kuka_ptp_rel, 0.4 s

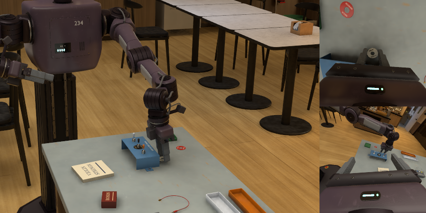R joints 79 81 -71 105 -43 53 -140, 490 -208 1097, 13 93 -34, 94 0 34, 110. L joints 69 -4 -12 20 -47 -89 -37, 687 130 842, 1 16 -99, 100 -5 0, 33. Torso joints 679. Camera 2121 -649 1606, -83 44 -34, 46 89 2

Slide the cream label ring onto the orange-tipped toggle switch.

R: PTP_REL {A1 -0.06, A2 0.01, A3 -0.04, A4 -0.02, A5 0.04, A6 0.00, A7 -0.06}
L: PTP_REL {A1 4.06, A2 -0.36, A3 6.79, A4 0.40, A5 -11.38, A6 -6.91, A7 4.45}
L: GRIP(27.1)
